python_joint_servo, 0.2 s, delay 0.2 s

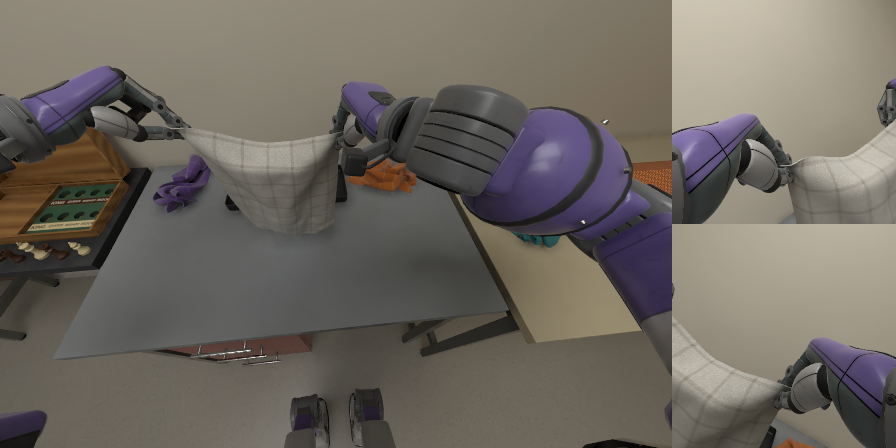R joints 78 42 -56 142 20 -85 73, 467 -39 1119, 45 30 -84, 86 10 49, 0, tips 15 42 125, 24 48 125, 8 52 126, -10 43 55. L joints 29 64 8 132 70 -45 26, 473 206 1147, 42 -47 -77, -79 23 -57, 0, tips 16 -43 124, 23 -50 126, 6 -42 123, -10 -44 55. Torso joints 465. Base. Head -5 55. Camera 142 -6 1342, 57 -5 -82, -9 -100 0
right.servo_j([1.369, 0.735, -0.969, 2.483, 0.350, -1.477, 1.280])
right.gripper.move(0.000)
right.move_thumb(0.015, 0.042, 0.125)
right.move_index(0.024, 0.048, 0.125)
right.move_middle(0.008, 0.052, 0.126)
right.move_ring(-0.010, 0.043, 0.055)
left.servo_j([0.507, 1.115, 0.134, 2.305, 1.222, -0.780, 0.446])
left.gripper.move(0.000)
left.move_thumb(0.016, -0.043, 0.124)
left.move_index(0.023, -0.050, 0.126)
left.move_middle(0.006, -0.042, 0.123)
left.move_ring(-0.010, -0.044, 0.055)
torso.move(0.465)
base.move(0.000, 0.000, 0.000)
head.move(-0.086, 0.958)

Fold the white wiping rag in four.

right.servo_j([1.441, 0.686, -1.005, 2.481, 0.331, -1.577, 1.220])
right.move_thumb(0.019, 0.073, 0.110)
right.move_index(0.019, 0.034, 0.118)
right.move_middle(0.004, 0.037, 0.117)
right.move_ring(-0.010, 0.042, 0.056)
left.servo_j([0.445, 1.079, 0.157, 2.383, 0.998, -0.854, 0.646])
left.move_thumb(0.018, -0.070, 0.110)
left.move_index(0.019, -0.035, 0.119)
left.move_middle(0.005, -0.033, 0.117)
